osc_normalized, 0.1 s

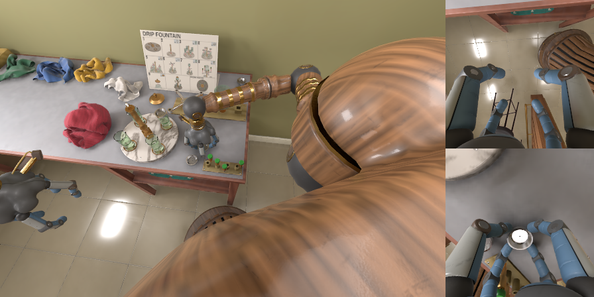R 479 -175 871, 0 0 -100, -46 -89 0, 54, tips 0 -36 180, 36 0 180, 0 38 180, -37 0 180. L 460 360 1050, 0 0 -100, 0 -100 0, 90, tips 0 55 179, 55 0 179, 0 -55 179, -55 0 179. Base. Camera 89 -34 1608, 39 -26 -88, -55 -83 0

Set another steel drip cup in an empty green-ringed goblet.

[0.003, 0.013, 0.058, 0.000, 0.000, 0.000, 0.62, 0.000, 0.023, -0.007, -0.027, 0.000, -0.011, 0.000, -0.024, -0.006, 0.031, 0.000, -0.006, 0.000, 0.000, 0.000, 0.000, 0.000, 0.000, 0.08, 0.000, 0.000, 0.000, 0.000, 0.000, 0.000, 0.000, 0.000, 0.000, 0.000, 0.000, 0.000, 0.000, 0.000, 0.000]
